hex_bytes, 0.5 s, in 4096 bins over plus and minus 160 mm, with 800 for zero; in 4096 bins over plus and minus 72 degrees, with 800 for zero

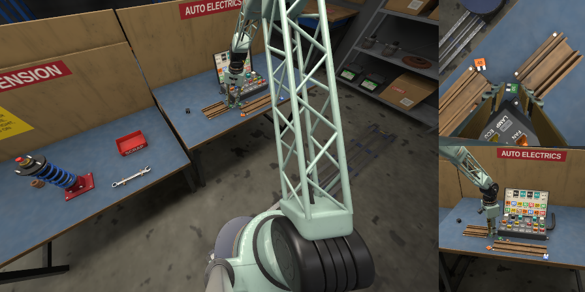R 92 696 868, -2 100 1, -94 -2 35, 43. Base. Camera 1585, 0 82 57, 100 0 0

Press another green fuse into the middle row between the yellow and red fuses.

7FE7FE881800800800C12800800800
